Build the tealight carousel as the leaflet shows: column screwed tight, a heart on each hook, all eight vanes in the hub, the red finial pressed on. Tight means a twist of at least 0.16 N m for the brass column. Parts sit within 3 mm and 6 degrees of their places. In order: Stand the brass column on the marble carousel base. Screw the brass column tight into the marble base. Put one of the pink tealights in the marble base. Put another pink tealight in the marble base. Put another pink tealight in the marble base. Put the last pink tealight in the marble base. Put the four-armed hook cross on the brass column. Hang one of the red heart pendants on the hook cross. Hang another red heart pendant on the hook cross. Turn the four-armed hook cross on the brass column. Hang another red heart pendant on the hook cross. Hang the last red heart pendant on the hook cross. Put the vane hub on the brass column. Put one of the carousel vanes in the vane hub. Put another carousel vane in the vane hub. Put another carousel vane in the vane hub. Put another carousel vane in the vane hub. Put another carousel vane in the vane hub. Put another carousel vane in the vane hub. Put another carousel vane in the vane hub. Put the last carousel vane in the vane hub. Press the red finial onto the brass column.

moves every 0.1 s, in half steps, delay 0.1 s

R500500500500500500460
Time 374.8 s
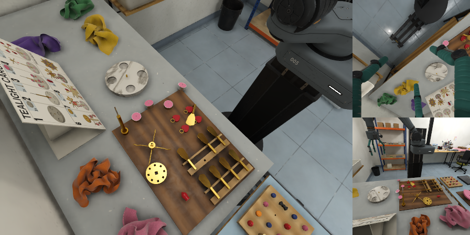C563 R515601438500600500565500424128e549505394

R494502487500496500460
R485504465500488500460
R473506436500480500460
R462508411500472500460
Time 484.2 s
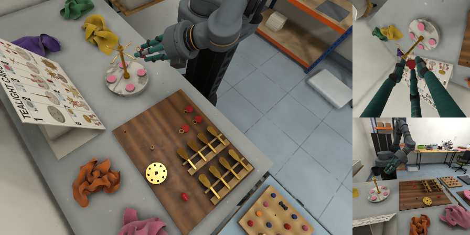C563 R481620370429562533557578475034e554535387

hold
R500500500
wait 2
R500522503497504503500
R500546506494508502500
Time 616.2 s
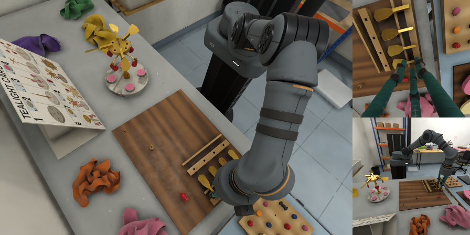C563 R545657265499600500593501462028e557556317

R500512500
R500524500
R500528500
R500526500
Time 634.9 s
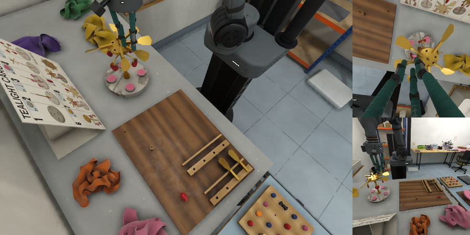C563 R471614375498600500401498486028e531527379

R568500429502448499500
R580504419502440499500
R583508416502436499500
R583514416502434499500
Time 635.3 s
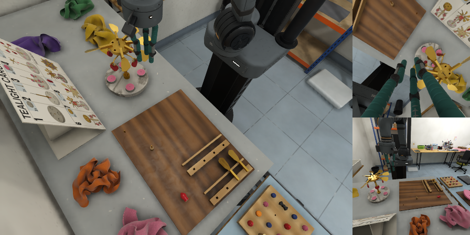C563 R486614360498600501413499450028e541526376

R584524413499432498500
R582532417499436498500
R580538419502436499500
R580540419502434499500
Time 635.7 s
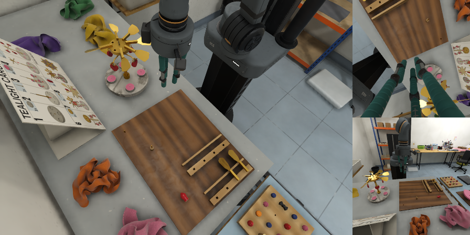C563 R504620342498600501449500414028e552525372

R579542417499434498500
R578540419499436498500
R579540420499436498500
R579542417499436498500
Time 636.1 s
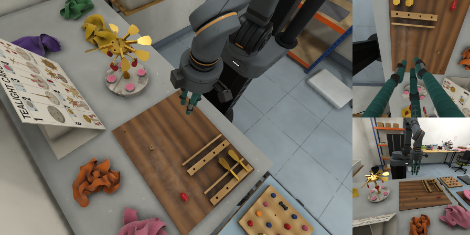C563 R524630321498600502504502400028e557527361

R578542419499436498500
R578542416499434498500
R578540416496434498500
R578540419496436498500
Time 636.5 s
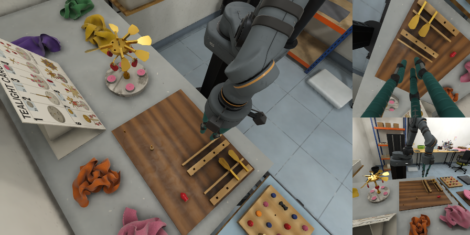C563 R540639305498600502546502411028e560530350

R578540419499436498500
R575540418499438498500
R569540424499442498500
R555538438497452497500
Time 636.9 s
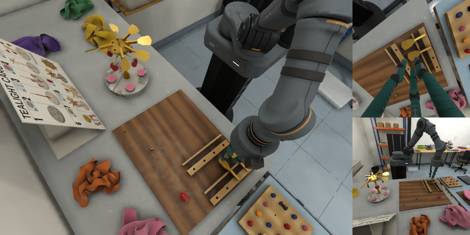C563 R557648288498600502583502444028e566537335

R537536457496468498500
R514532477496484498500
R502526490
hold
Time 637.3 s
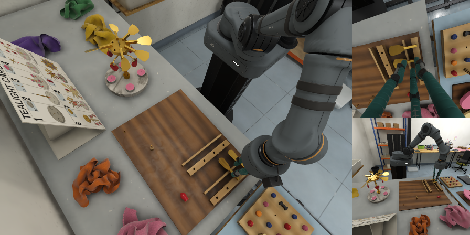C563 R565656280499600501593501463028e570544326

R497502500
hold
hold
hold
R499518498
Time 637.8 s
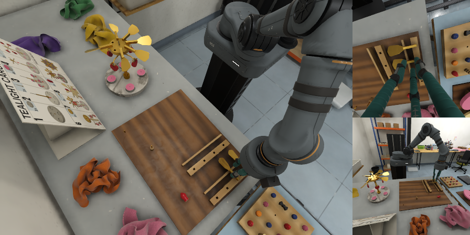C563 R565657280499600500593501462028e569544325

R502534499
R502536499
R500530500
R500516500
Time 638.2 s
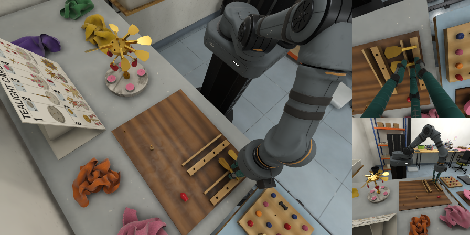C563 R565663280499600500592501462028e569547323

hold
R499502498500500500480
hold
hold
